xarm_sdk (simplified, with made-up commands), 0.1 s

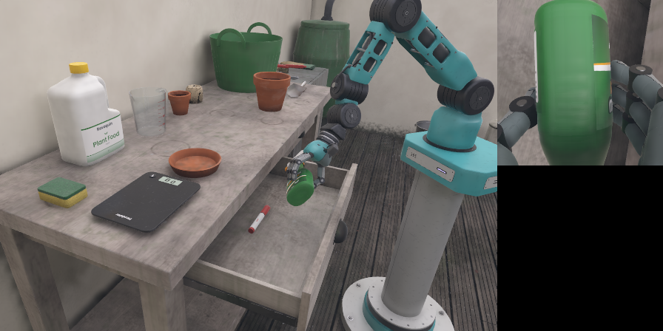R 604 34 876, 68 25 -69, 73 -35 59, 45, tips 0 -34 121, 19 26 123, 0 26 123, -19 25 123. Camera 1063 767 1361, -34 -82 -46, -93 36 3
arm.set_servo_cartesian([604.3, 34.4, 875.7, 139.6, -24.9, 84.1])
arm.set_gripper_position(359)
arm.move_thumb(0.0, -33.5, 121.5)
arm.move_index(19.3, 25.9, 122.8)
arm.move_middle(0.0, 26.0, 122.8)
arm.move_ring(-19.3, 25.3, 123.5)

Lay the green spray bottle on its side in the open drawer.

arm.set_servo_cartesian([606.7, 31.2, 848.7, 139.7, -24.7, 84.0])
arm.set_gripper_position(240)
arm.move_thumb(0.0, -4.2, 112.6)
arm.move_index(19.3, 9.6, 118.9)
arm.move_middle(0.0, 10.8, 118.9)
arm.move_ring(-19.3, 9.1, 119.1)
